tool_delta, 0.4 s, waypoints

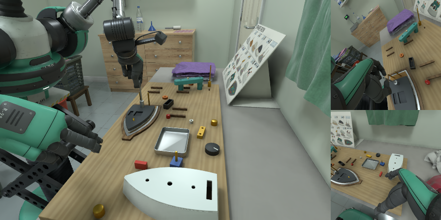R -193 210 292, -4 80 59, 96 20 -19, 96, tips 15 -9 124, 24 102 126, 7 103 125, -10 40 66, -21 39 60. L -101 241 615, -1 100 0, 0 0 -100, 6, tips 17 -32 106, 18 -62 108, 6 -44 74, -10 -41 65, -22 -39 59. Base. Camera 364, -2 48 88, 100 4 0

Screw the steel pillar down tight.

R500500500t500500500i500502500m500500500r500501499l500500500 L499501500500500501494t500496500i500505500m500500500r500500500l501500499 B500499500
